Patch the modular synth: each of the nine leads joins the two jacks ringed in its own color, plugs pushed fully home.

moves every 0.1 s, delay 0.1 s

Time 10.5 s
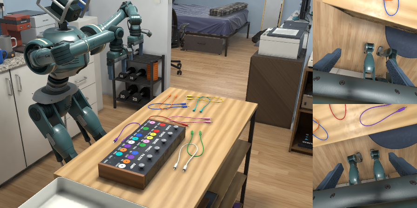C524 R453645660500600500455500410110e402602608 L472645742500600500456500410110e456586815

hold
B500502504
B501507513
B502514526
B503521538
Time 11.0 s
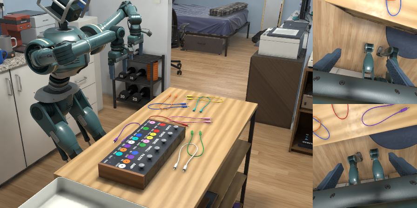C524 R456645663500600500458500409110e404602609 L472645745500600500458500409110e455586817

B503527548
B504531556
B504534560
B504535562
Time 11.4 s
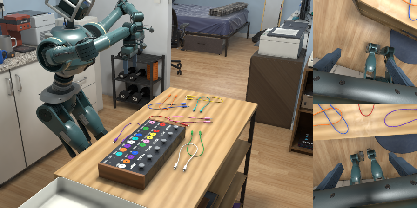C524 R470645687500600500472500404110e425602624 L474645771500600500472500404110e447586837

B503534562
B503532558
B503527550
B503522541
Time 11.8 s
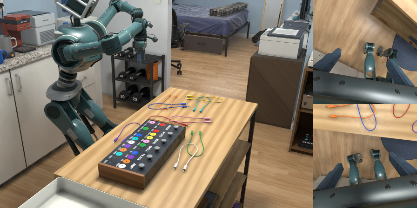C524 R482645718500600499489499401110e449602648 L471645801500600500489500401110e432586862

B502516531
B501510519
hold
hold
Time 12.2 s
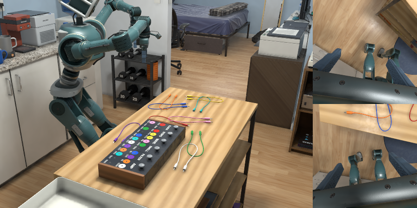C524 R485645732500600499497499400110e460602662 L468645814500600500497500400110e423586874

hold
hold
hold
R499503493500509501460 L500498500
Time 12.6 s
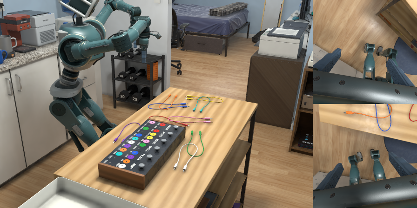C524 R485645732500600499497499400110e460602662 L468645813500600500497500400110e423586873

R497506484500518501460 L500496500
R496508478501525502460 L500494500
R496509476501529502460 L500495500
R496510474501532503460 L500495500
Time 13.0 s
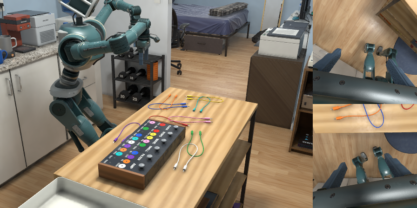C524 R484648725498600501469500405087e458603657 L468643813500600500497500400110e423585873

R496510472501533503460 L500495500
R495510473501532502460 L500495499
R495510474502532502463e480504476 L500495499
R496509474502532502500e478503476 L500495500
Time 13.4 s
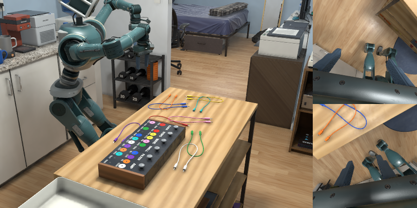C524 R482652713496600504429500430051e451606647 L468641813500600500497500400110e422585873

R497509473502532502500 L500495500
R497510473502532501500 L500495500
R497510473502532501500 L500495500
R497510473502533501500 L500495500
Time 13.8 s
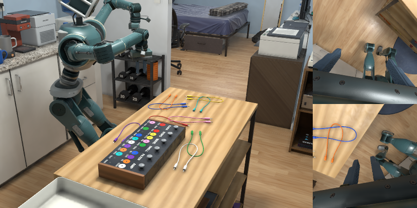C524 R481657702497600509404500471027e442609637 L468639813500600500497500400110e422584873

R497510474502532500500 L499495500
R497510474503532500500 L500495500
R497510473503533500500 L500495500
R497510472502533500500 L500495500
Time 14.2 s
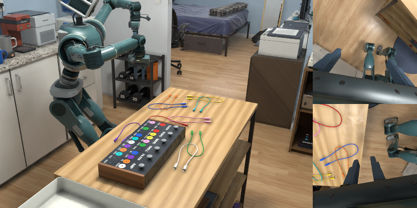C524 R480661691502599513402500518027e430613628 L468637813500600500497500400110e421583872

R498510472502532499500 L500495500
R498509473502532499500e472506489 L500495500
R498509472502532499500e473505491 L500495500
R498509472502532498500e472505492 L500495500
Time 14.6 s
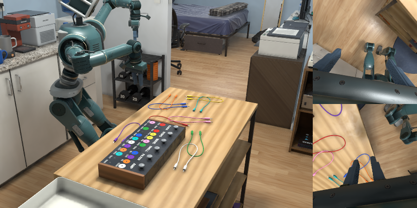C524 R478665679510599514421499562027e418617623 L468635813500600500497500400110e421583872

R497510472501532498500e474508493 L500495500
R498510472501533498500e477509495 L500495500
R497510472501532498500e477508496 L500495500
R497510471501533498500 L500496500
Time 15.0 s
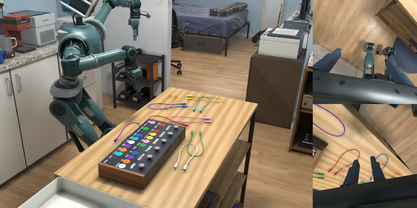C524 R477669667518598509458500591027e407620620 L468633813500600500497500400110e421582872

R497510470501533498500 L500496500
R498510470500532498500 L500495500
R497510470500532498500 L500495500
R496510471499532498500 L500495500
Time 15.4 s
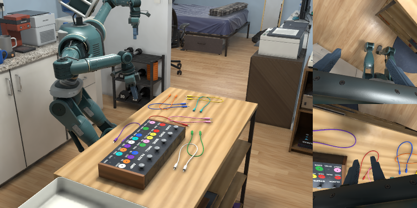C524 R476673654524597499505500600027e398622618 L468631813500600500497500400110e421581871

R496510470499533498500 L500495500
R496510470499533498500 L500495500
R496510470499533498500 L500495500
R495510471498532498500 L500495500
